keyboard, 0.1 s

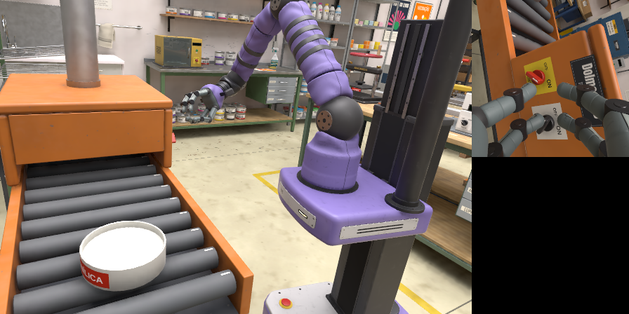R -125 262 1034, -56 36 -75, -48 -87 -5, 20, tips 18 -21 146, 18 15 145, -18 15 145, -18 -15 145. Camera 485, 3 36 93, 100 -8 0

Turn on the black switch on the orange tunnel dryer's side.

> a4 f7 w2 k3 e3 z5
